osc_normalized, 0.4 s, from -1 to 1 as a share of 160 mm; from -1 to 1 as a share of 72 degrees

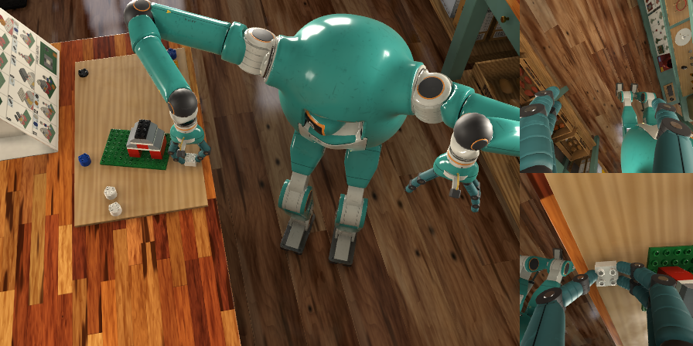R 306 -366 838, 0 -3 -100, 19 -98 3, 25, tips 0 -21 145, 12 22 146, -12 22 146. L 371 296 1032, 1 0 -100, 0 -100 0, 126, tips 0 75 145, 12 -74 147, -12 -74 147. Base. Camera 1152 112 2158, -53 -17 -83, -29 96 -1

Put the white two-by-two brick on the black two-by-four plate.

[0.000, -0.057, 0.294, 0.000, 0.000, 0.000, 0.84, 0.000, 0.000, 0.000, 0.000, 0.000, 0.000, 0.000, 0.000, 0.000, 0.000, 0.000, 0.000, 0.000, 0.000, 0.000, -1.00, 0.000, 0.000, 0.000, 0.000, 0.000, 0.000, 0.000, 0.000, 0.000, 0.000, 0.000, 0.000]
